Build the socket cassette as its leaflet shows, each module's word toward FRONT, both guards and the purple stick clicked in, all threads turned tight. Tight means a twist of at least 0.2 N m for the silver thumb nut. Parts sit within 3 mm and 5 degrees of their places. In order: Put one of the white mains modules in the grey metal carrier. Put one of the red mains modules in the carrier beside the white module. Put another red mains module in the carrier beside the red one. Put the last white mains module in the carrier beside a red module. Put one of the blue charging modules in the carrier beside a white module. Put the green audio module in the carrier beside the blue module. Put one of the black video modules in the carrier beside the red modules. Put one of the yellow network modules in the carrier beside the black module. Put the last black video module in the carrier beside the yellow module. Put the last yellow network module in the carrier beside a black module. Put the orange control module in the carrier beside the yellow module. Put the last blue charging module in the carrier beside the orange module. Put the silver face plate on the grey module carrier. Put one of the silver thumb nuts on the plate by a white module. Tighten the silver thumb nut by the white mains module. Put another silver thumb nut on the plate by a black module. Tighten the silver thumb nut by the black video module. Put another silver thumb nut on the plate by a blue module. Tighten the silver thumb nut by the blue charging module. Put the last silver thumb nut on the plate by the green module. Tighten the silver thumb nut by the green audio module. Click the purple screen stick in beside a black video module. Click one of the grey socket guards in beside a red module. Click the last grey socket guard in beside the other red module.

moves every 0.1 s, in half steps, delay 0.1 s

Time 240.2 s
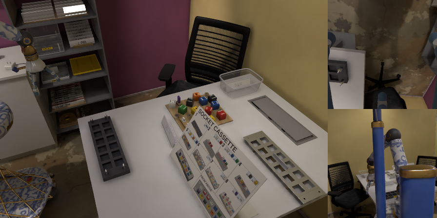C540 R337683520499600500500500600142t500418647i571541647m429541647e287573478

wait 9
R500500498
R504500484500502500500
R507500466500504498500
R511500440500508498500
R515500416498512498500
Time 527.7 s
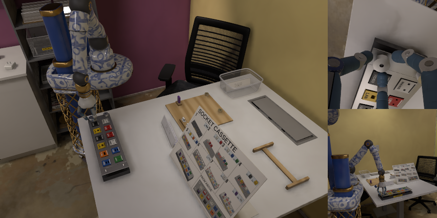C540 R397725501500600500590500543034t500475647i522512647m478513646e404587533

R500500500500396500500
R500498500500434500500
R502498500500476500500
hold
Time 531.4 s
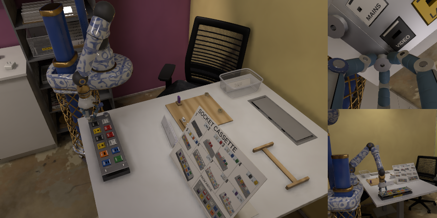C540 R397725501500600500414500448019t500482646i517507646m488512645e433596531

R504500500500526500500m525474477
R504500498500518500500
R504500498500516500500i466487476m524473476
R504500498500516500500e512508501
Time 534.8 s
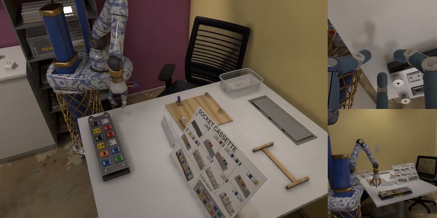C540 R443715522499600500463499407040t500472647i524514646m476514647e447583566

R612500567502436498500
R612502569500438498500
R613502571500438498500
R609500571502438498500
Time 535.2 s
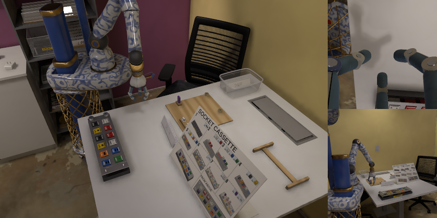C540 R467715536499600499509499400040t500472647i524514646m476514647e452584578

R609500573502436500500
R607500574502436498500
R607502578502436498500
R605502576500438498500e531526540
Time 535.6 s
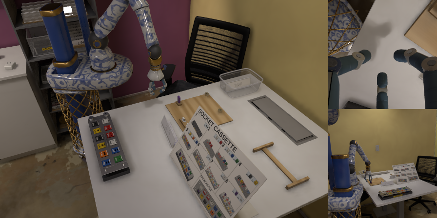C540 R490716552499600500553500415040t500472647i524514646m476514647e457587587

R605504578500436498500e533530540
R603504580502436498500
R603504578502438498500
R601506578500438498500
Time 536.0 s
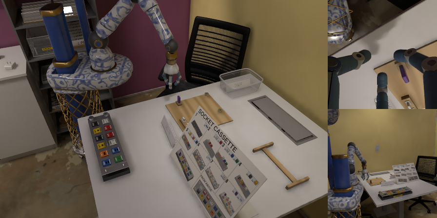C540 R513717569499600500586501449040t500472647i524514646m476514647e465595595

R597508578500440498500
R587506571502446498500
R572504556502456498500
R553502539500468498500
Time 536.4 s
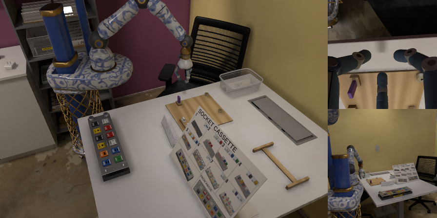C540 R532718585499600500599501490040t500472647i524514646m476514647e472604599

R531502522500482498500
R515500511502492498500
hold
hold
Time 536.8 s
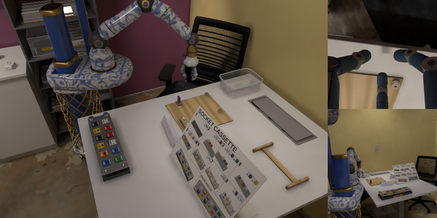C540 R538718590499600500600501502040t500472647i524514646m476514647e474607599

hold
R500500498 B503499499
B511495496
B520491493
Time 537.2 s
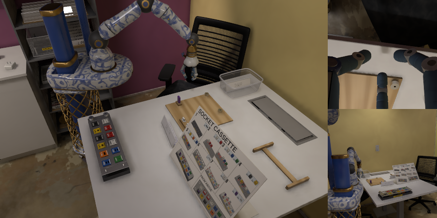C540 R539718589500600500600500501040t500472647i524514646m476514647e475607598

B527488491
B532485489
B535484488
B535484488
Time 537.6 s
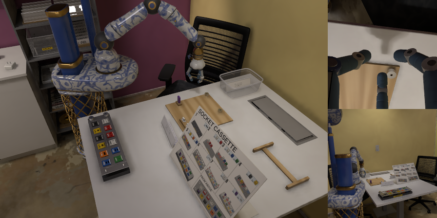C540 R551718578500600500600500498040t500472647i524514646m476514647e489607588

B531486490
B525488492
B517492494
hold
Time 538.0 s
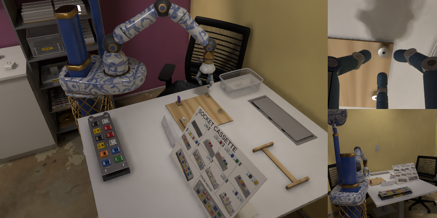C540 R563719567500600501600500496040t500472647i524514646m476514647e499607580

hold
hold
hold
hold
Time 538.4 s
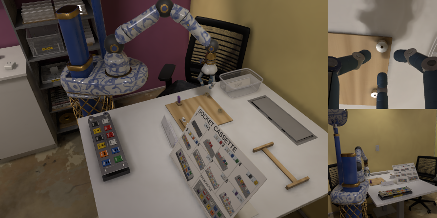C540 R563718566500600501600500495040t500472647i524514646m476514647e499607580

hold
R500504496
R499512494
R501518492
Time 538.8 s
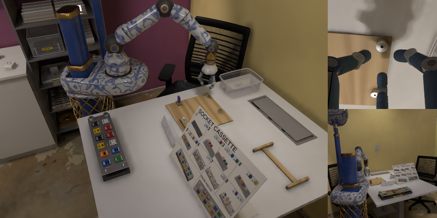C540 R563719566500600501600500495040t500472647i524514646m476514647e500607580

R501522492
R499520494
R500516498498498500500
R500510500
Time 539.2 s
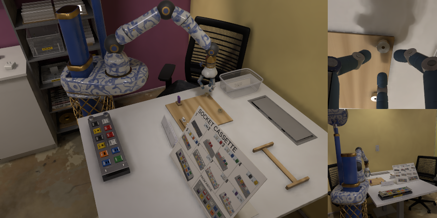C540 R563723564500600500600500495040t500472647i524514646m476514647e501610579

R500504500500500498500
hold
hold
R500504502
